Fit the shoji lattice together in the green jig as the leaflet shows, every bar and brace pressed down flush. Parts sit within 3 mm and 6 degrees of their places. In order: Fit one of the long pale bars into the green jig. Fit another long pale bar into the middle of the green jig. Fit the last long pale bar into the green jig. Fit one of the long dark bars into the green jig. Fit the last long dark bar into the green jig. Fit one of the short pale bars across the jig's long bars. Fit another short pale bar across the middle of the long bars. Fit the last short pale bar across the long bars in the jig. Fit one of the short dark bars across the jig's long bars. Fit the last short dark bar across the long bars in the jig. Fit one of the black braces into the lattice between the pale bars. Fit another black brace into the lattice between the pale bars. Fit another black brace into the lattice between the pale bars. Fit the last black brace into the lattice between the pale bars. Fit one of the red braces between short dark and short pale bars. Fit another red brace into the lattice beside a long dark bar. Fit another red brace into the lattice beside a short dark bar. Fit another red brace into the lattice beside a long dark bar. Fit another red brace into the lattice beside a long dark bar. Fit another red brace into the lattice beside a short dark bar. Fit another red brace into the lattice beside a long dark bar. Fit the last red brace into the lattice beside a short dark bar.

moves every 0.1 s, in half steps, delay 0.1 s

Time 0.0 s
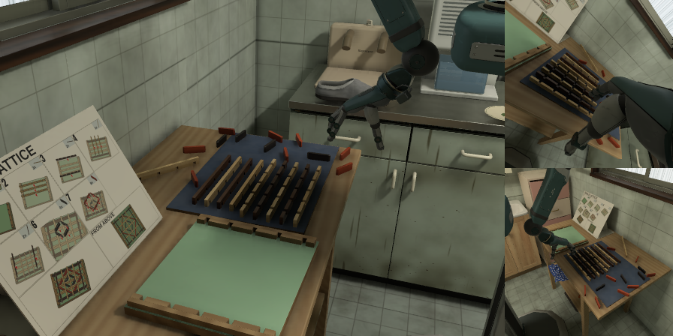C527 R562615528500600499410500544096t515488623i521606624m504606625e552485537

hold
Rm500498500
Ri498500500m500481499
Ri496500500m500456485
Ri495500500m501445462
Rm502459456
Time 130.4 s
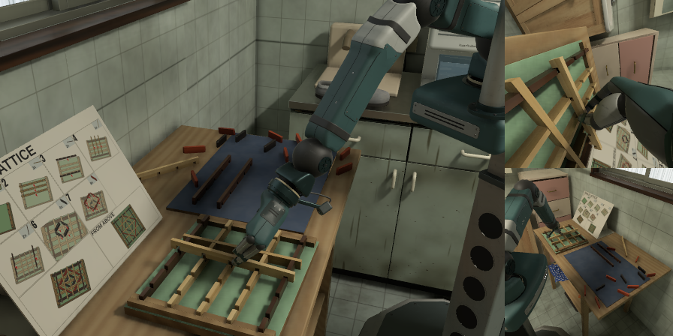C527 R496644452446582517467498406000t516538624i516556625m506542563e579533505

hold
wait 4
R500500500
R500502500501500498500
R500504500
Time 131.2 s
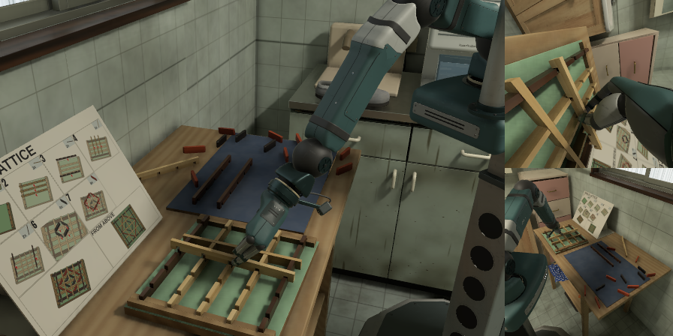C527 R495644452446582517467498406000t516538624i516556625m506542563e579533504

R500506500
R500508500
R500508500
hold
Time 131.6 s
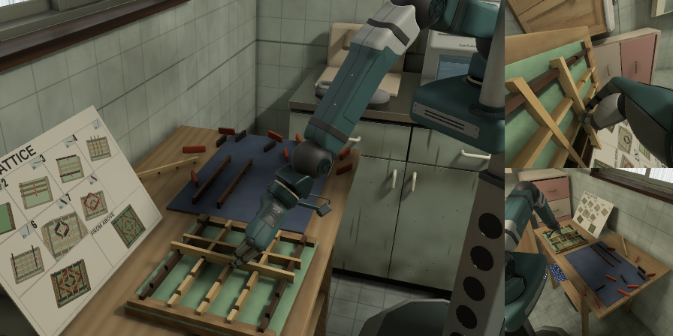C527 R495645452447583518467498406000t516538624i516556625m506542563e579535504

hold
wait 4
R500496500
R500494500
R499496502500500503500
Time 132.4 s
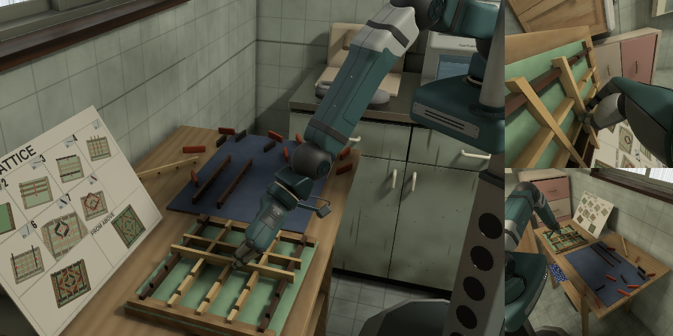C527 R495645452447583517467498406000t516538624i516556625m506542563e579535504

hold
R502502501499500502500
R502504501
R500506500
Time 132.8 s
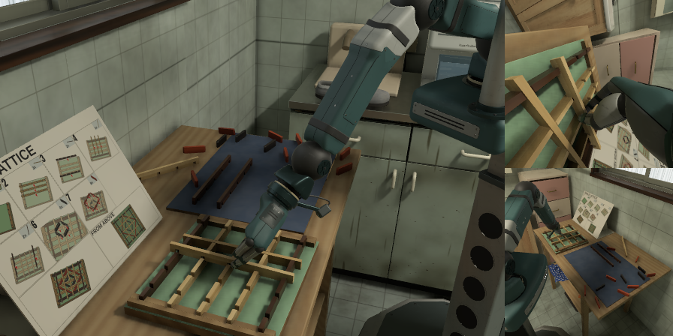C527 R495645452445582517467497406000t516538624i516556625m506542563e579534504

hold
hold
hold
hold
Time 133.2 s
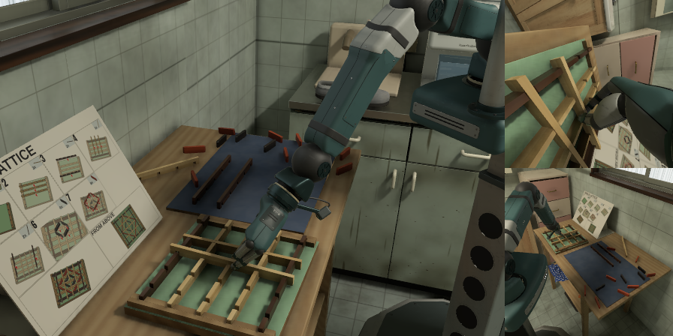C527 R495646452445582517467498406000t516538624i516556625m506542563e578535504

hold
hold
R502504501
R502506501
R500506500
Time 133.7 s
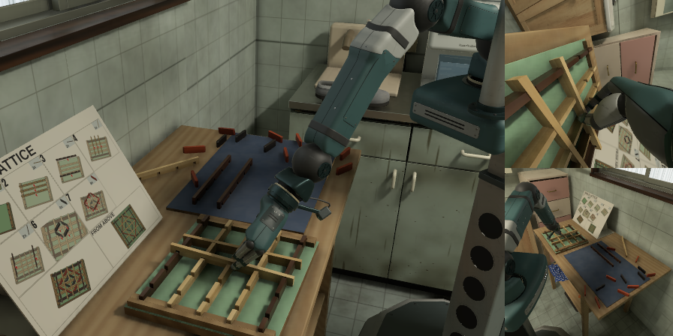C527 R495647452445582517467498406000t516538624i516556625m506542563e578535504

R500506500
R500506500
R500506500
hold
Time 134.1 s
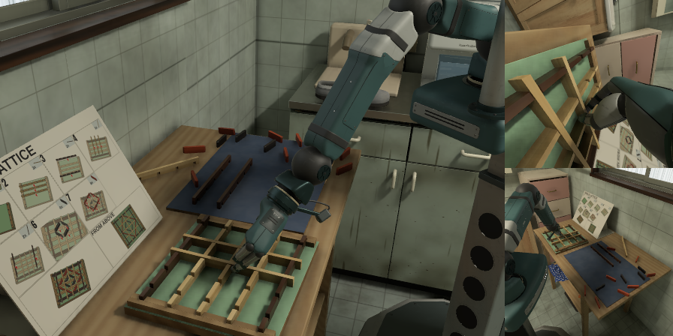C527 R495648452445582517467497406000t516538624i516556625m506542563e578536504

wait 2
Rt501505499i501495499m500499500
Rt501500500i500499500m500500499
Rt500498500i500502500m500501500
Rt500496500i499504500m500501500
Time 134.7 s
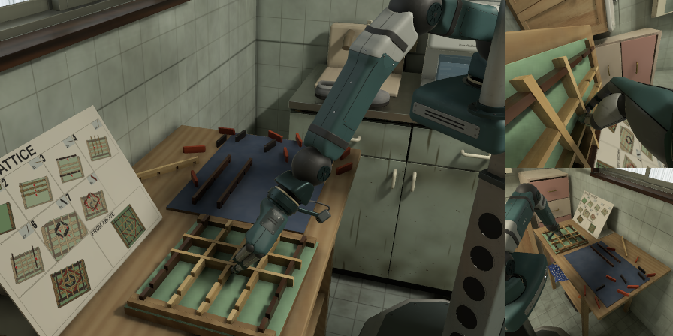C527 R495648452445582517467497406000t516537625i516557626m506541562e578537504

Rt500496500i499505500
Rt500496500m500500501
Rm500500504
hold
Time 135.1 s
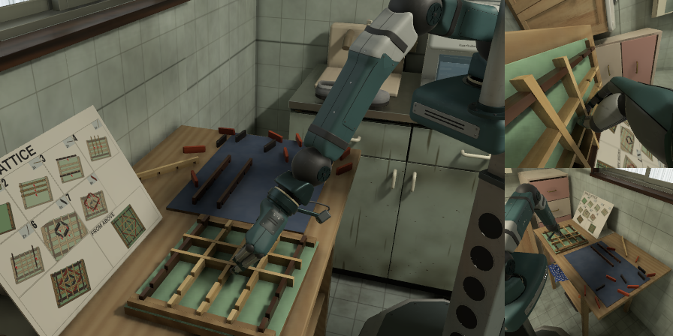C527 R495648452445582517467497406005t516532624i515562626m506542564e578537504

Rm500500503
Rm500500502
Rm500500502
Rt499499500m500500502
R502494501m500500502
R502484501m500500502
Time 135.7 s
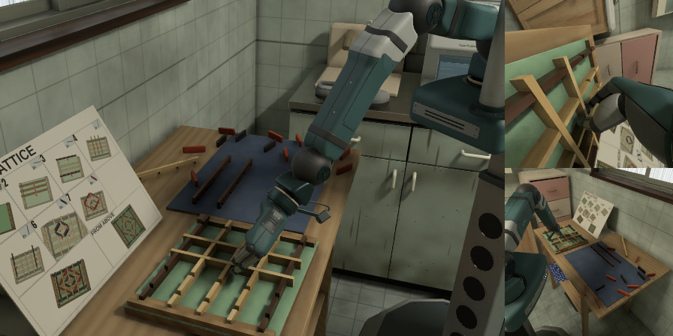C527 R495648452445582517467497406006t515531624i515563626m506542568e578536504

R500468500m500500502
R500448500m500500502
R500428500m500500502
R500408500m500500502
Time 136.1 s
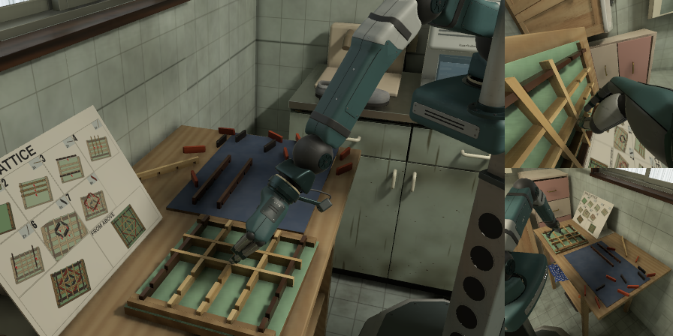C527 R495637452445582517467497406006t515531624i515563626m506541570e580528505

R499396502m500501502
R499392502
R499392507500502500500
R498394516498504499500m500501501
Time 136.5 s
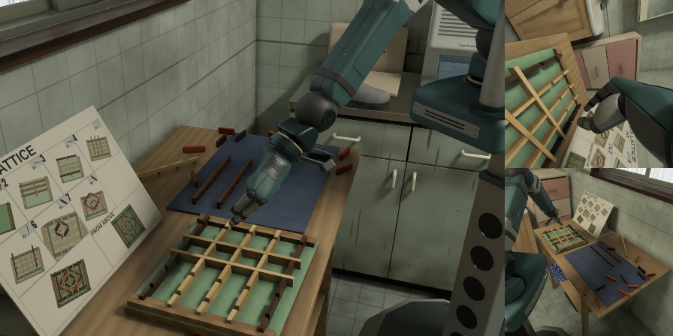C527 R495617452445582517467497406006t515531624i515563626m506542572e585517509

R494410536495512493500m500501501
R491438567490522490500m500501501
R486466589487530487500m500501501
R486486596486532486500m500501501
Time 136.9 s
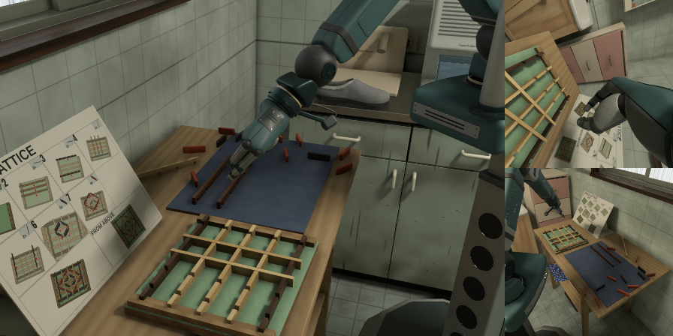C527 R494600465453586518453493412007t515531624i515563626m506543573e591503518

R487496597486532489500
R487500597486532489500
R487498597486534489500
R487498594485532490500
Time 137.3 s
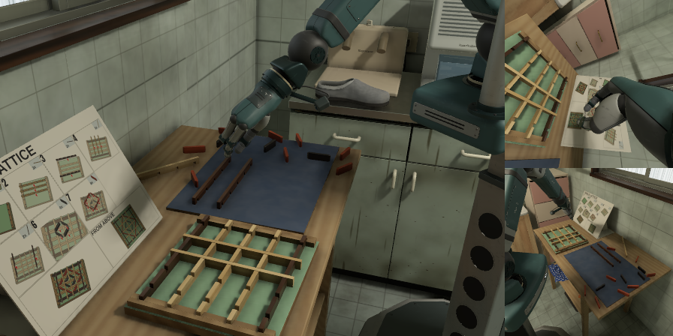C527 R492600485465592518432489427007t515531624i515562626m506544574e591499527

R487498594485532490500
R487500597485534490500
R487500597485534493500
R489498595485532493500
